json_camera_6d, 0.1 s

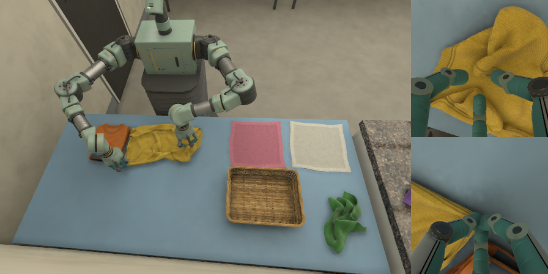R -414 142 1105, 16 50 85, -98 16 8, 0, tips 0 -5 148, 2 4 145, -7 7 148. L -93 22 1120, 7 49 87, -57 73 -37, 31, tips 0 24 147, 21 -12 146, -20 -12 147. Base. Camera 1835, -7 -49 -87
{"right": {"position": [-0.414, 0.142, 1.105], "rotation": [0.096, 0.853, -0.513, -0.983, 0.162, 0.085], "gripper": 0.000, "thumb": [0.000, -0.005, 0.148], "index": [0.002, 0.004, 0.145], "middle": [-0.007, 0.007, 0.148]}, "left": {"position": [-0.093, 0.022, 1.120], "rotation": [0.819, 0.472, -0.327, -0.570, 0.734, -0.369], "gripper": 0.031, "thumb": [0.000, 0.024, 0.147], "index": [0.021, -0.012, 0.146], "middle": [-0.020, -0.012, 0.147]}, "base": [0.000, 0.000, 0.000]}

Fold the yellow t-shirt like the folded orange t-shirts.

{"right": {"position": [-0.414, 0.142, 1.105], "rotation": [0.096, 0.853, -0.513, -0.983, 0.162, 0.085], "gripper": 0.051, "thumb": [0.000, 0.029, 0.121], "index": [-0.030, -0.017, 0.109], "middle": [0.031, -0.018, 0.108]}, "left": {"position": [-0.091, 0.032, 1.135], "rotation": [0.819, 0.472, -0.326, -0.570, 0.734, -0.368], "gripper": 0.032, "thumb": [0.000, 0.024, 0.146], "index": [0.021, -0.012, 0.146], "middle": [-0.021, -0.012, 0.146]}, "base": [0.000, 0.000, 0.000]}
